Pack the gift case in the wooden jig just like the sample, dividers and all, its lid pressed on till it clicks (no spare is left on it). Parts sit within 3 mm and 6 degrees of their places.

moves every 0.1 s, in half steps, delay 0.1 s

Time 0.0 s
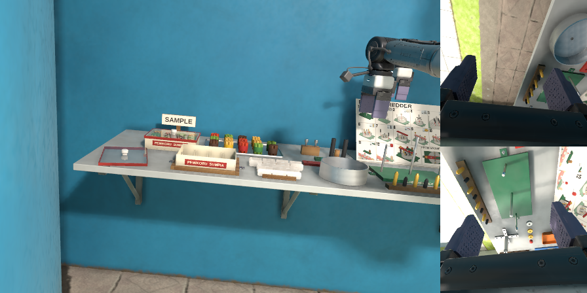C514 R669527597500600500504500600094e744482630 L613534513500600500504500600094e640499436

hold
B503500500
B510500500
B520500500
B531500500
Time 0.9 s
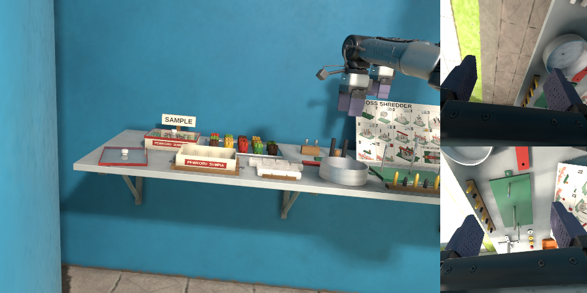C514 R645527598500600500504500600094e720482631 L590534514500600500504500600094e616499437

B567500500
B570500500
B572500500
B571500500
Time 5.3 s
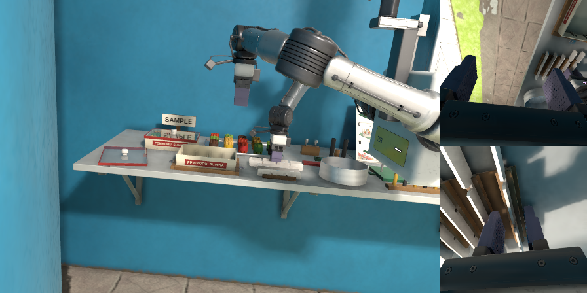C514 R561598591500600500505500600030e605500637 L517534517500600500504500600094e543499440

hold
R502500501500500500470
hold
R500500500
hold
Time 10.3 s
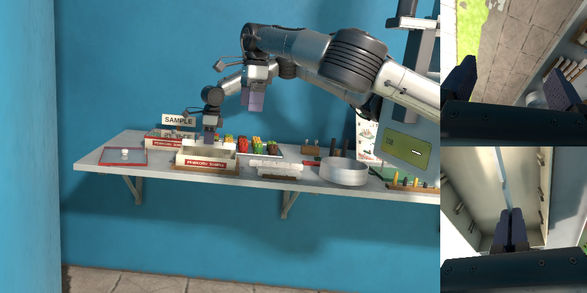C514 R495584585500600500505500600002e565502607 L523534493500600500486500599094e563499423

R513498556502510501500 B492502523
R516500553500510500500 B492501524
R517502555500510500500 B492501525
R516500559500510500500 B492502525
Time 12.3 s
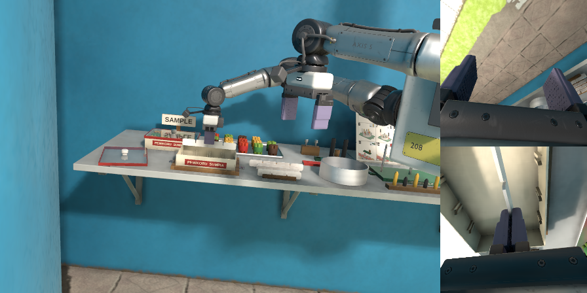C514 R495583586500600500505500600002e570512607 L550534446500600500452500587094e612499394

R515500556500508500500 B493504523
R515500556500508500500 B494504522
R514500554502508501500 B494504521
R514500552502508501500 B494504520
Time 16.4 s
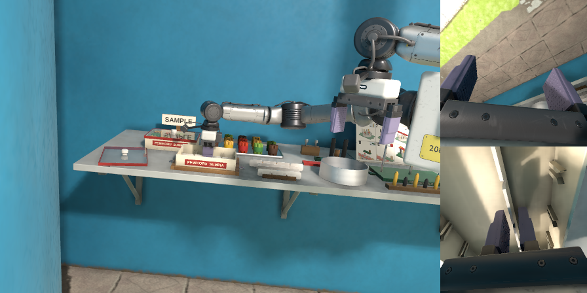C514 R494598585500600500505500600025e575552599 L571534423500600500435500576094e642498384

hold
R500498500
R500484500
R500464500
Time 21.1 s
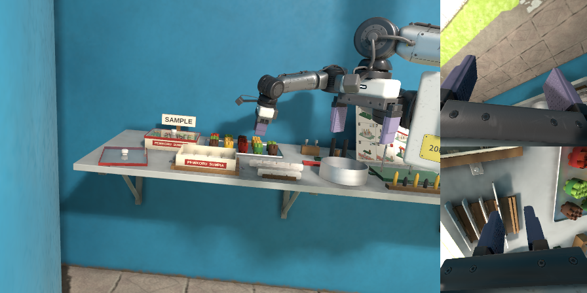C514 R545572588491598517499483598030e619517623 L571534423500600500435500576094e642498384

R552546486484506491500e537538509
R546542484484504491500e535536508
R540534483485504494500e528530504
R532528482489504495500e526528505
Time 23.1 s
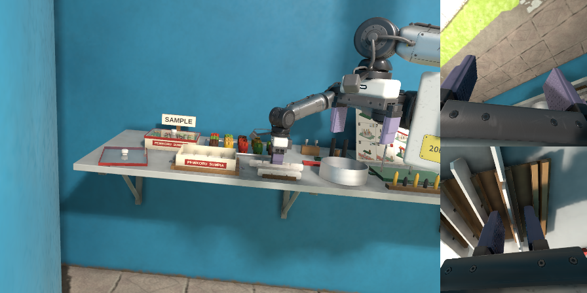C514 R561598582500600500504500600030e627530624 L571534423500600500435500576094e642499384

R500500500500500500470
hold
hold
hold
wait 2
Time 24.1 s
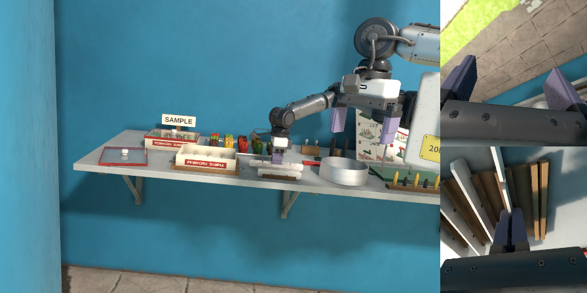C514 R561598582501600500504500600002e627530624 L571534423500600500435500576094e642499384

R494436500e508490502
R480414496e494492500
R452424492
R417458486
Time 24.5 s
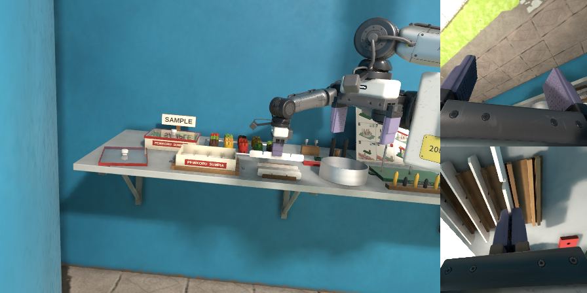C514 R558584581500600500504500600002e625528624 L571534423500600500435500576094e642498384

R390490483
R381498480e388506476
R383502481499502502500e393510467
R383502481e395508459
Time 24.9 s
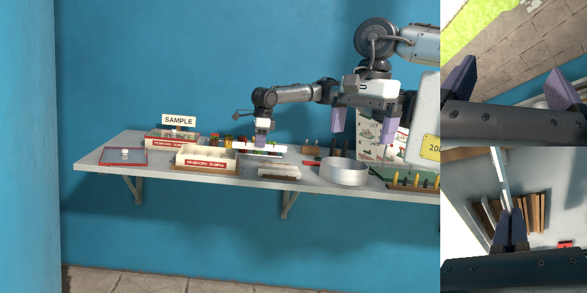C514 R536581578501600500504500600002e603529619 L571534423500600500435500576094e642499384

R382500483e398502456
R380500482e401502446
R383500481
R385500481
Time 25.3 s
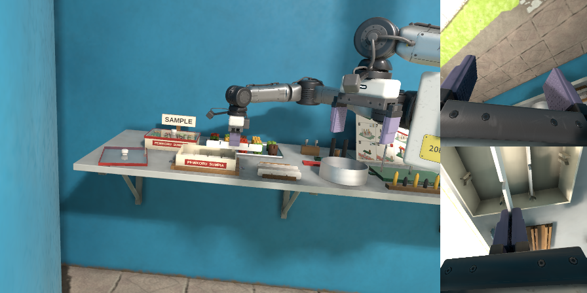C514 R512581574501600499505501600002e583529609 L571534423500600500435500576094e642498384

R403508484
R432518491
R466520496
R487512501
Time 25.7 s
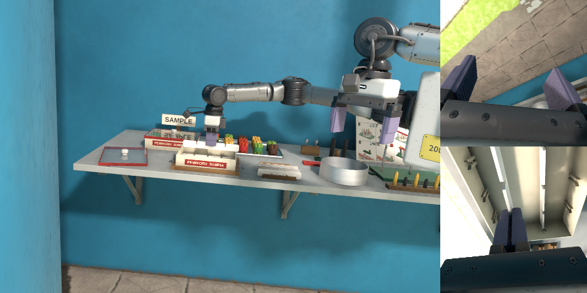C514 R495583571500600500505500600002e571529600 L571534423500600500435500576094e642498384

R498504501
hold
hold
R500512500
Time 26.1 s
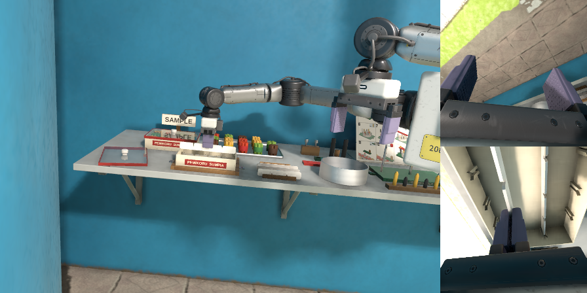C514 R494584571500600500505500600002e571529599 L571534423500600500435500576094e642498384

R500526500
R500534500
R498536499
R500538500
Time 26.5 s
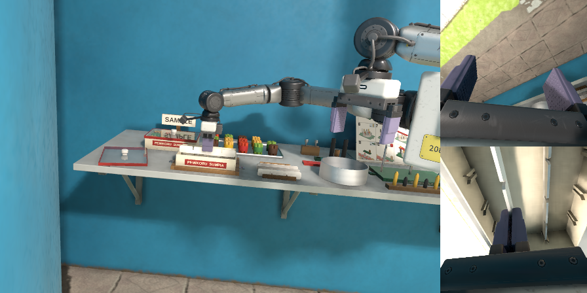C514 R494589571500600500505500600002e570530599 L571534423500600500435500576094e642498384

R500538500
R500534500
R500530500
R500520500
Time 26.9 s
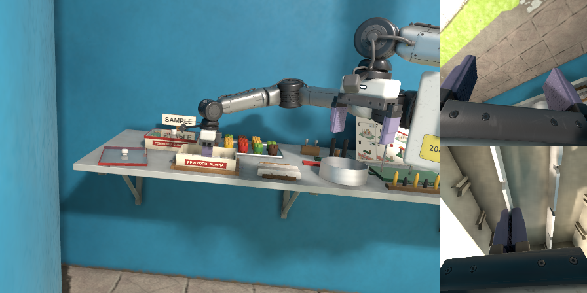C514 R494596571500600500505500600002e569530598 L571534423500600500435500576094e642498384

hold
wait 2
R500500500500500500528
hold
hold
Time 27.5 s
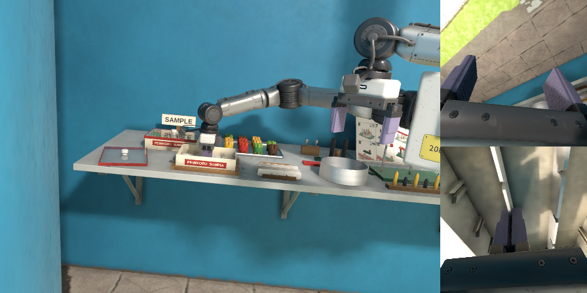C514 R494598571500600500505500600002e568531597 L571534423500600500435500576094e642498384

hold
hold
hold
hold
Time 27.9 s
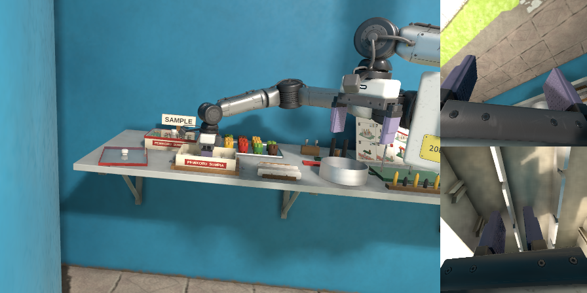C514 R494598571500600500505500600030e568531597 L571534423500600500435500576094e642498384

hold
R500486500
R500464500
R510440501
R529426502
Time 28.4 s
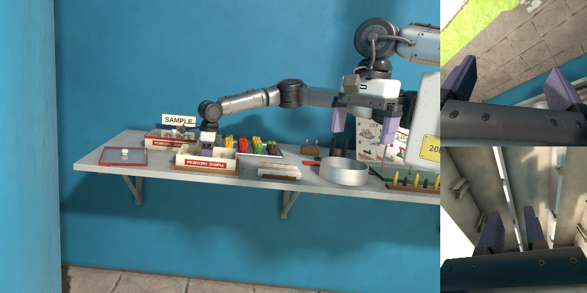C514 R494593571500600500505500600030e570530599 L571534423500600500435500576094e642498384

R560436503
R591468503e569496557
R612494503e583502559 Le500500500
R618506503e588502557
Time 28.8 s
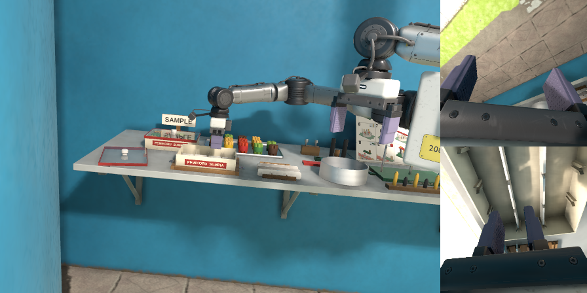C514 R508583572500600500505500600030e583529609 L571534423500600500435500576094e642499384

R618506501e588498550
R616506502e589498544
R618504503e591498539
R618504503e594498535
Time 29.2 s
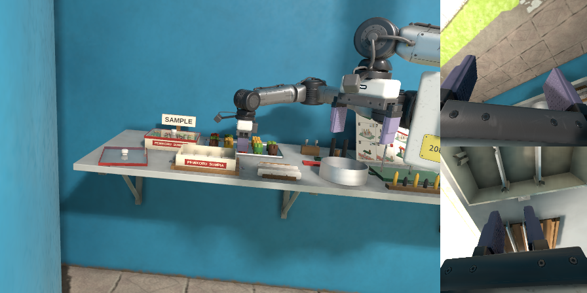C514 R531583572499600500505500600030e601528619 L571534423500600500435500576094e642499384

R618504503
R616506502
R595514502
R562526501e548502508
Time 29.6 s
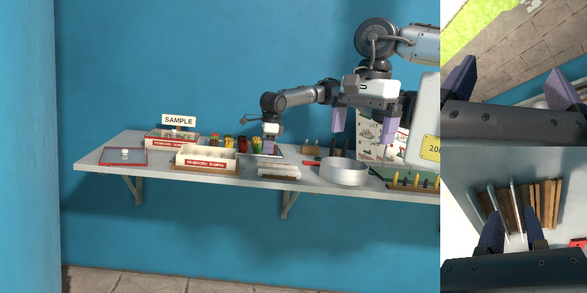C514 R555584573500600500505500600030e620527624 L571534423500600500435500576094e642498384

R529526500
hold
hold
hold
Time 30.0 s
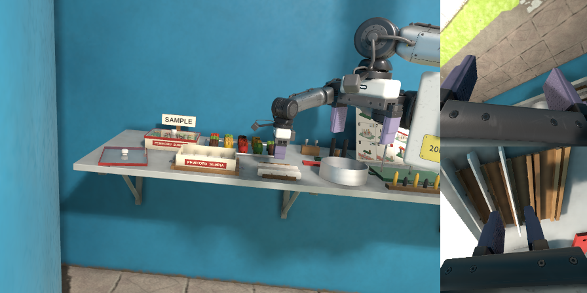C514 R561588573500600500505500600030e623527624 L571534423500600500435500576094e642498384

hold
R500522500500498500500
R500542500
R500550500
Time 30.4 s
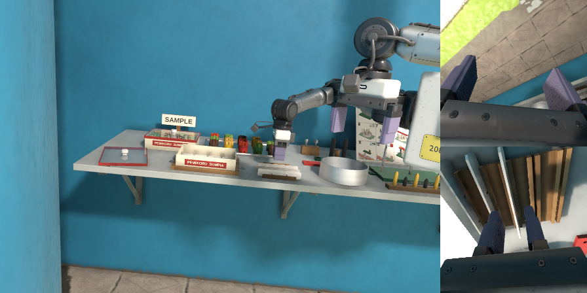C514 R561592573500600500504500600030e622527624 L571534423500600500435500576094e642498384

R500544500
R500526500
R500510500e499506502
Re502506501
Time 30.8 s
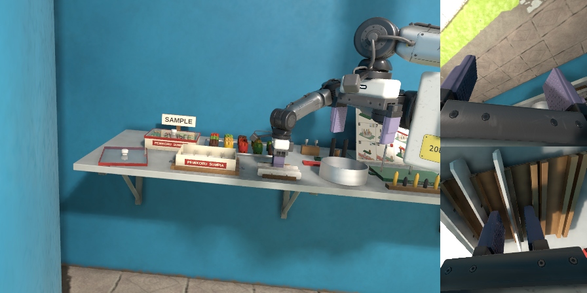C514 R561598573500600500504500600030e620528624 L571534423500600500435500576094e642498384

hold
R500498500502500501470
hold
R500500500500498500500
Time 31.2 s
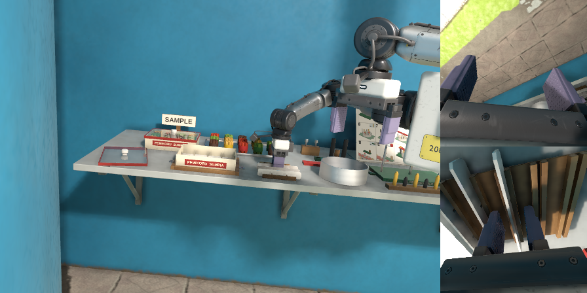C514 R561598573500600501504499600030e620528624 L571534423500600500435500576094e642498384

hold
hold
hold
hold
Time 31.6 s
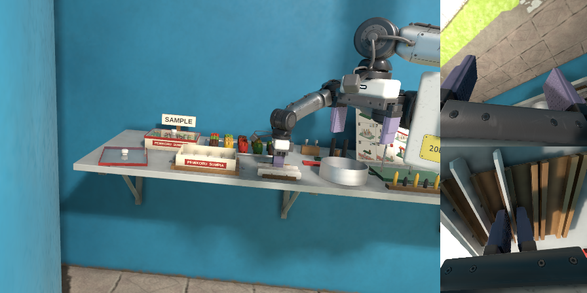C514 R561598573500600500503500600004e620528624 L571534423500600500435500576094e642499384

hold
R500496500
R500478500
R500458500500502500500
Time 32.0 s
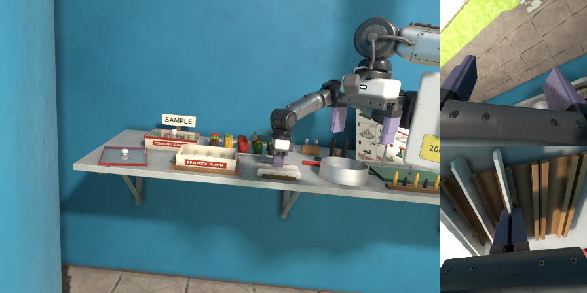C514 R561597573500600500504500600002e620528624 L571534423500600500435500576094e642499384

R500446500500512500500e518500503
R499446502500524500500
R494448500500532500500
R485454500500536500500
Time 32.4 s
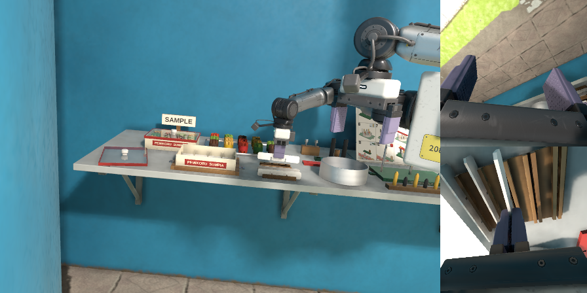C514 R560586573500600500518500598002e623527624 L571534423500600500435500576094e642498384

R468468501500538500500
R455484504500538500500
R449494504500538500500e457510492
R447498503500538500500
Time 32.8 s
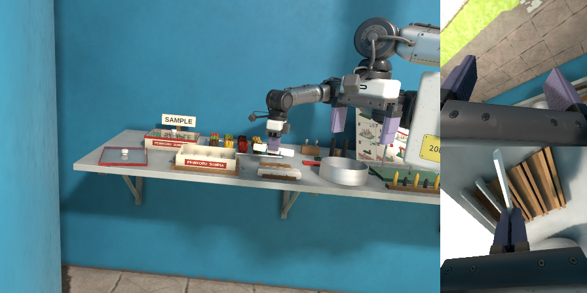C514 R552581574500600500544500590002e617527623 L571534423500600500435500576094e642498384

R447500503500538500500
R446502505500538500500
R446500505499538502500
R446500505499538502500
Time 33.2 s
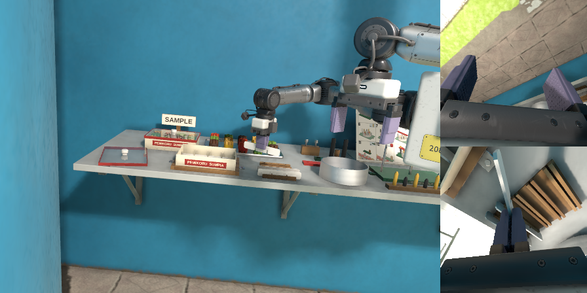C514 R541581574500600500567500575002e608528621 L571534423500600500435500576094e642498384

R449500504500536500500
R447500503502536501500e460504488
R447500503501538502500e461506485
R447500503499538502500e461504485
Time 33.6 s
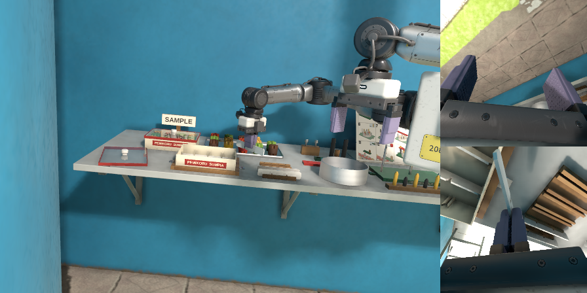C514 R530581575500600500584500554002e600528618 L571534423500600500435500576094e642498384

R448500506500538500500e462504481
R446500505500538500500
R447500503500538500500
R449500504500538500500
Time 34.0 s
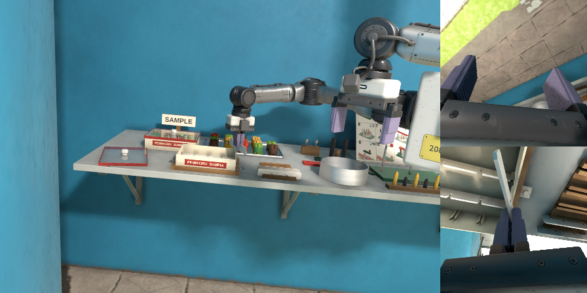C514 R519581576500600500596500529002e592529614 L571534423500600500435500576094e642498384

R449500504500538500500
R449502504501536502500
R460510503501534502500
R472518502500528500500
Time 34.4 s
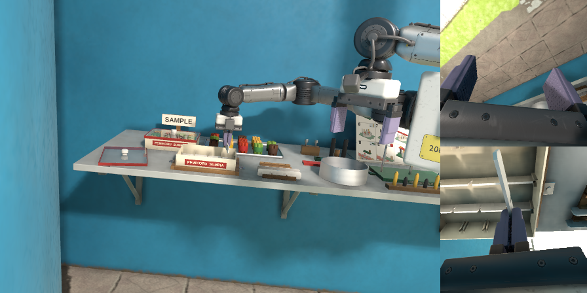C514 R509582577500600500600500503002e584529610 L571534423500600500435500576094e642498384

R487516502500518500500
hold
R500500500
hold
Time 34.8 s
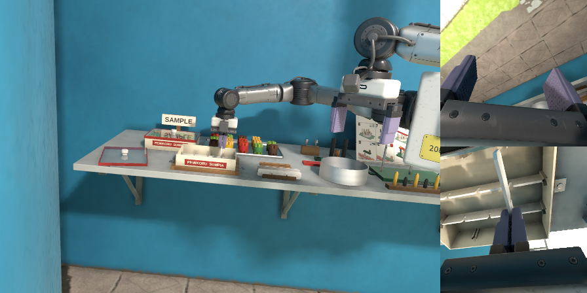C514 R508584577500600500600500495002e583529609 L571534423500600500435500576094e642498384

R500502500
R500512500
R500524500
R500532500
R500536500
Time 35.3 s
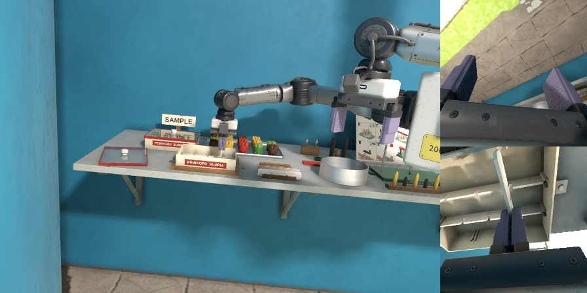C514 R508587577500600500600500495002e582529609 L571534423500600500435500576094e642498384

R500538500
R500536500
R500534500
R500530500
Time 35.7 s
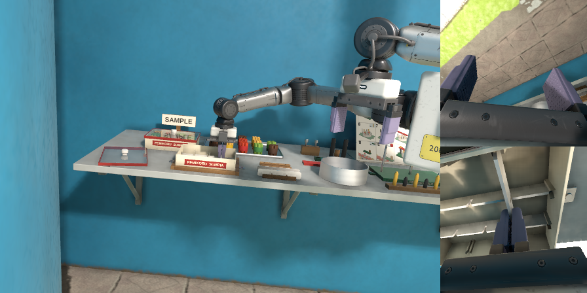C514 R508595577500600500600500495002e581529608 L571534423500600500435500576094e642498384

R500520500
hold
hold
R502500501500500500528
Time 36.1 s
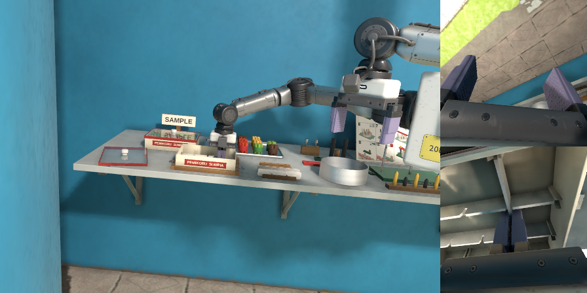C514 R508598577500600500600500495002e580529607 L571534423500600500435500576094e642498384

hold
R500500500
hold
hold
hold
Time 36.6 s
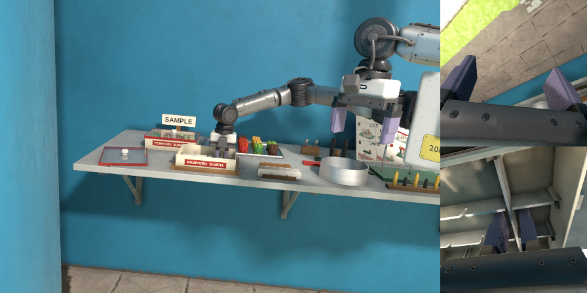C514 R508598577500600500600500495028e580529607 L571534423500600500435500576094e642498384

R500496500500498500500
R500480500500488500500
R500462500500476500500
R500448500500468500500e511502505
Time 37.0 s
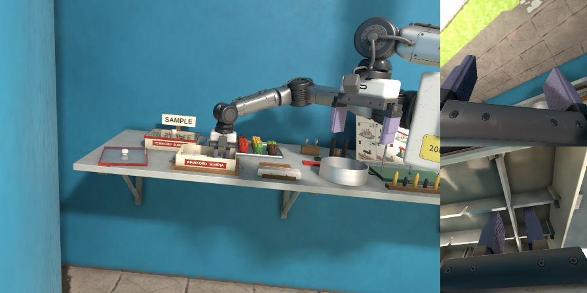C514 R508596577499600500600501501030e581529608 L571534423500600500435500576094e642498384

R504446499500464500500e513502506
R516450496500462500500e518502509
R529458492500462500500e525500515
R545476490501462498500
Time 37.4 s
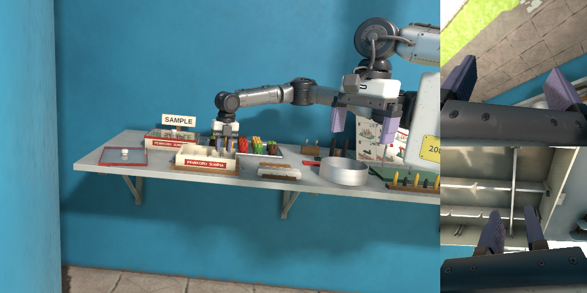C514 R510585577499600500596501527030e585529610 L571534423500600500435500576094e642499384

R554492486501462498500
R556500485500462500500
R556502485500462500500
R558504487500462500500
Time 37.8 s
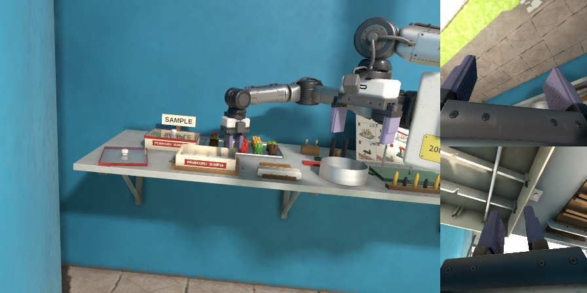C514 R520583574499600500586501552030e592528615 L571534423500600500435500576094e642499384

R558504486501462498500
R558502486501462498500e534502518
R556502485499462498500e535504516
R556502485498464499500e535502514
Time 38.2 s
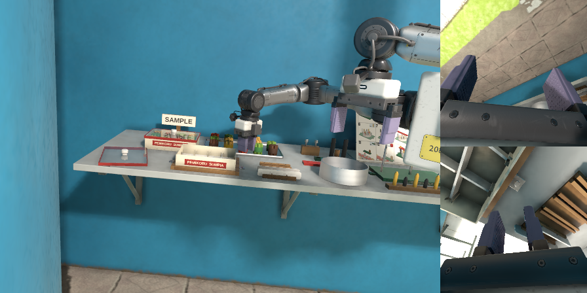C514 R532583571500600501568500573030e600528618 L571534423500600500435500576094e642498384

R556502485500462500500e533500514
R556502487500462500500
R556502487501462498500
R558502486501464498500
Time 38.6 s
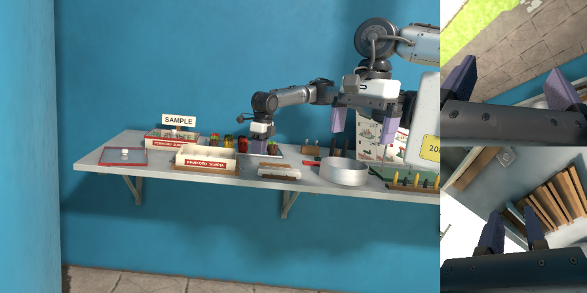C514 R544584568500600500546500589030e607528621 L571534423500600500435500576094e642499384

R556502485500462500500
R556502485500462500500e535500510
R554506486500462500500
R540516491501468498500
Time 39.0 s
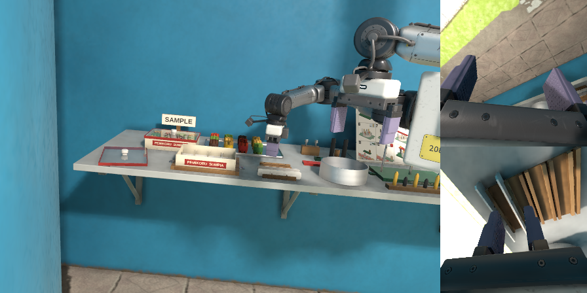C514 R556584565500600501520499598030e614527622 L571534423500600500435500576094e642499384

R523526494499472498500
R509520498498484499500
R502508499500494500500
R500500500
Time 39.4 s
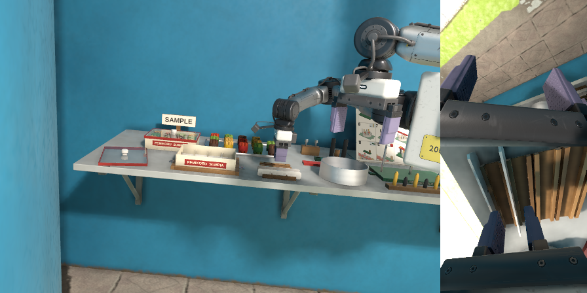C514 R560588564500600500504500600030e615526623 L571534423500600500435500576094e642499384

hold
hold
hold
R500520500
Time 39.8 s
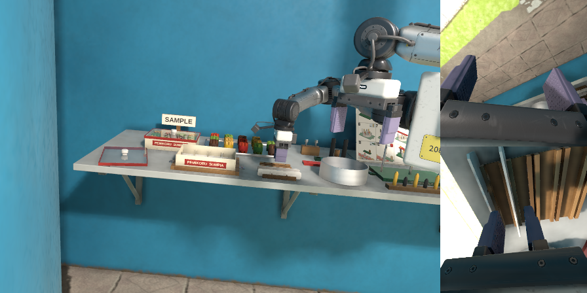C514 R560588564500600501504499600030e615526623 L571534423500600500435500576094e642499384

R500540500e492506500
R501548498e490512499
R501542498e490506499
R502526501
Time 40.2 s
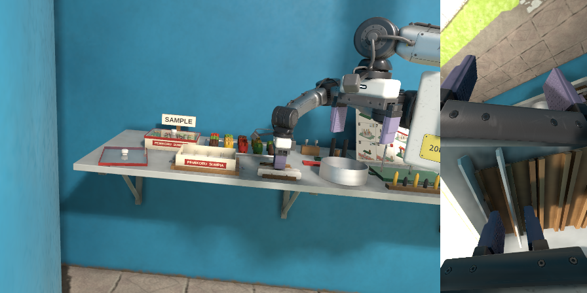C514 R560597564500600500504500600030e613528622 L571534423500600500435500576094e642499384

hold
R500502500
hold
R500500500500500500470
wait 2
